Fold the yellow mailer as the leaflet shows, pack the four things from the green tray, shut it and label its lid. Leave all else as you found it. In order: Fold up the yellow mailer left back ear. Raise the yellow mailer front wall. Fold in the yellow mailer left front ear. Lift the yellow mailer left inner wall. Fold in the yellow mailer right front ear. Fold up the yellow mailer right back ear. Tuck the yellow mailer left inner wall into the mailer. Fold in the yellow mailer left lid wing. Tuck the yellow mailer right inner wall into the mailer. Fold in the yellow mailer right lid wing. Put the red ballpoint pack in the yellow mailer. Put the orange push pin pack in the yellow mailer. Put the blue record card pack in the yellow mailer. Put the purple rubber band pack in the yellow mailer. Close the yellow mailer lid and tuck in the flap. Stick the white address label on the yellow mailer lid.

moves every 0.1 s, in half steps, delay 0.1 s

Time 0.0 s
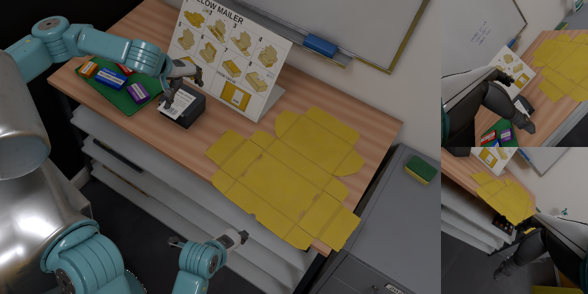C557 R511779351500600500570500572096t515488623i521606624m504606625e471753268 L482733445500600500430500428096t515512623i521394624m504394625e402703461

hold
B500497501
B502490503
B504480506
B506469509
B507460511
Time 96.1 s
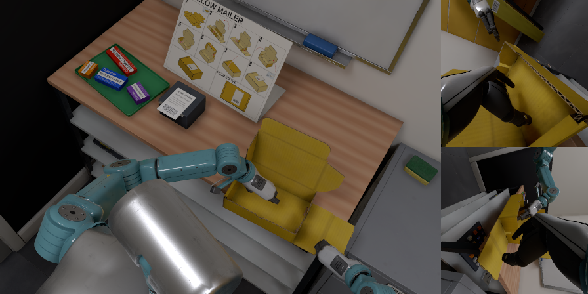C557 R587795356526571565417481553024t515519624i515574625m506544574e589751244 L543803406517594531413499549051t515499625i515409625m507456574e445761393

R530568453536500492500 L498534496
R528564456534500491500 L494528494t500499500
R517542473520500494500 L493528496
R505516492507500497500 Lt503497500i502498500
R502502501501500498500 Li503497500
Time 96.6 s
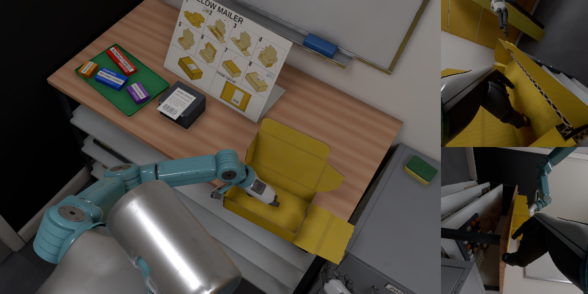C557 R593806348529553579416474548024t515519624i515574625m506544574e574765237 L543805405519593532413501549052t512500624i513410625m507456574e444763392

Lt505496500i504497500
L496526500t506496501
R501502503 Li505498501
Lt506496501i505498501
R502502504 Lt506496501
Lt507495501i505497500
R502502504
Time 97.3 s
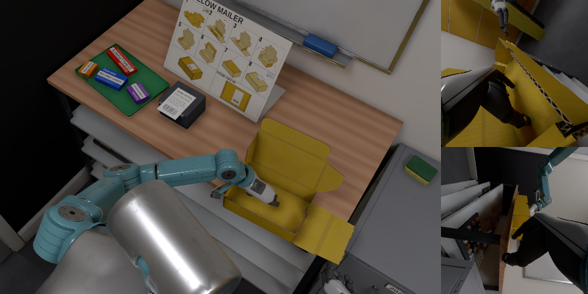C557 R593806348529553580416475548024t515519624i515574625m506544574e574765237 L543805405519593533412501548052t513500624i514409625m507456574e444763392

Lt507495501i505497500
Lt507495501
Lt507495501
R502516504 Li505497501
R503542507 L495526497t508494501
R506552513 L495524497
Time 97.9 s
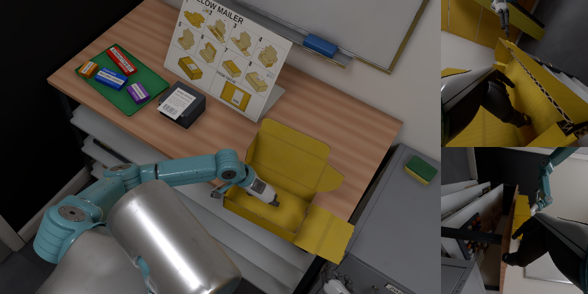C557 R593810349529553580416475548024t515519624i515574625m506544574e572768239 L543805406519593533412501548051t514499624i515408626m507456574e444763392

R511542521
R515524528 L496524495t502494501i501501500
R519510531 Lt501489500i500508500m500500497
R517490525e519492519 Lt501483500i500515500
R510466514498500503500 L497522498t502481500i502517501m500500497
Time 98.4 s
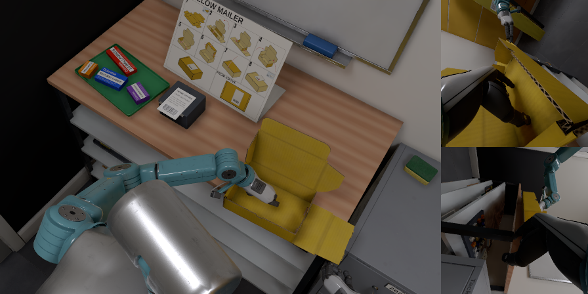C557 R596816355529553580416475548024t515519624i515574625m506544574e571772247 L543805405518593532413500549050t513498624i514409625m507456572e444763392

R508454505493494507500 Lt503487500i502513500m500500497
R511456509489484514500 Lt504495500i502507500m500500497
R507452516487480518500i499500500 Lt504501500i502503500m500500497
R495442523487482518500m500499500 L494522501t504504501i502499501m500500497
R483438527485482517500 Lt504506501i502498501m500500497
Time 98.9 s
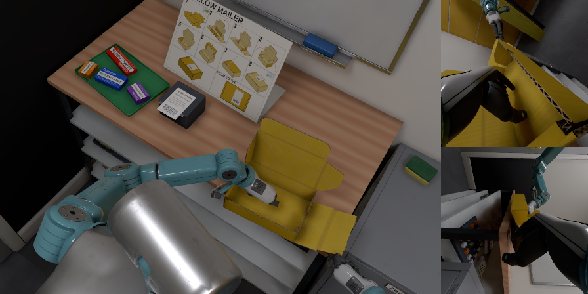C557 R597804357515562577414470541024t515519624i516574625m506544574e581765250 L543805405519593532413501549037t511488624i513415625m507456568e445763392

R475438532487482518500m501499500 Lt504507500i502497500m500500499
R469444538488484516500 Li502496500m500500502
R460452541488484516500i499502500e521480549 Lt504507500m500500503
R455458542487482518500 Li502497500m500500503
R454462544487482520500i499502500 Lm500500503
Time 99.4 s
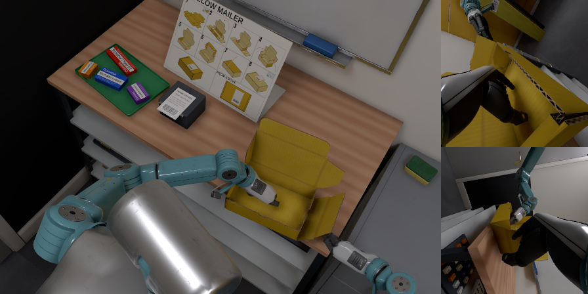C557 R588789366494571570413462531024t515519624i515573625m507543574e588758260 L543805405519593532413501549043t511492624i513412626m507456568e445763392

R452468543487480520500m499501500
R451472540488478523500i500502500 Lt504503500m500500502
R452482536490482520500 Li502498500
R455494531494490513500i500502501
R462506526497496505500i500502501 Lm500500501
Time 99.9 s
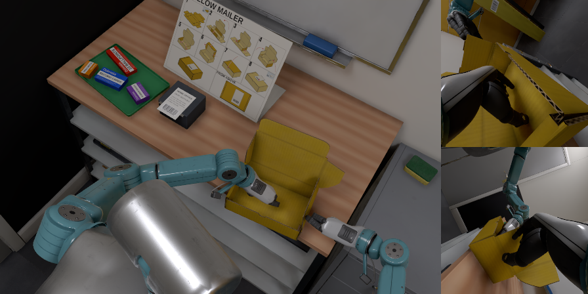C557 R574782376469574559417449521024t515519624i515574625m506544574e589758278 L543805405519593532413501549048t511496624i513410625m507456571e445762392

R467516522499498502500
R472528518i500504500
R480540513i500504500
R489536507i500504500
R495520504e500502500
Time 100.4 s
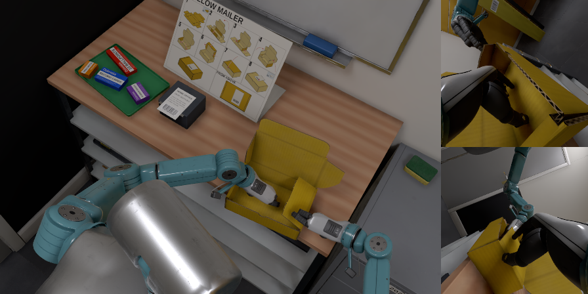C557 R567788380467574558417447520025t515519624i515575625m506544574e585761283 L543805405519593532413501549048t511496624i513410625m507456572e445762392

hold
hold
Rt500503500i500497500
R501506503495500497500t501509499i501491499m500500498
R502512504489500491500t501508499i501492499m500500497
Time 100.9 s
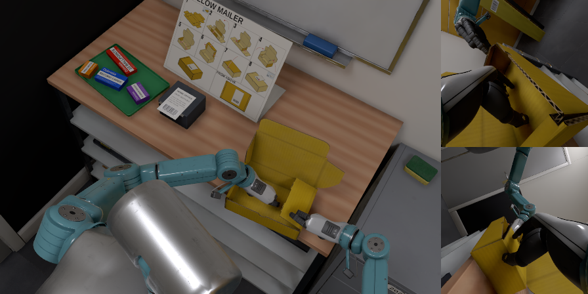C557 R566789380467575558417448520025t515520624i515576626m506544574e585761283 L543805405519593532413501549048t511496624i513410625m507456572e445763392

R503514507485502486500
R500516507485502483500i501494499
R497516508483502482500
R497514508481506481500t500503500
R497512508479510480500
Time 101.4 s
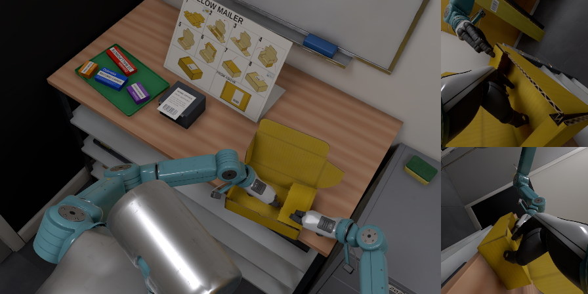C557 R567792380479586547411463528016t515525623i516571625m506544571e587758285 L543805405519593532413501549048t511496624i513410625m507456572e445763392

R499510509479510480500
R499512509479510480500t501504500
R499514509478510479500
R497516508479508477500i500496500
R497516508479508477500
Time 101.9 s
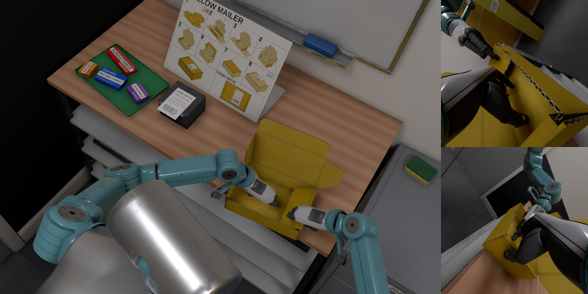C557 R567794381500595531410487541014t515527624i516569624m506544571e590752289 L543805405519593532413501549048t511496624i513410625m507456572e445763392

R499518506479508477500
R500518507478508479500
R501518506478506479500
R501518506478506479500
R501518506480506478500t500505499i499497500e491482537
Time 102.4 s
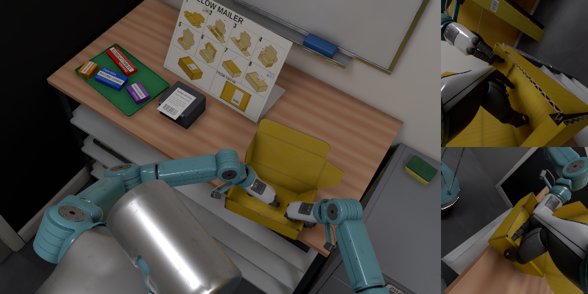C557 R567797382520597512412513546012t515528624i516567624m506544571e589748297 L543805405519593532413501549048t511496624i513410625m507456572e445763392

R502516504482506477500t500505499i500496500
R503516502483506475500t500506498i500495499m500500499
R503516502483506475500t501507499i501494499
R504518500486504482500t501509498i501493499
R507516500492502490500t501511498i501493499m500500499
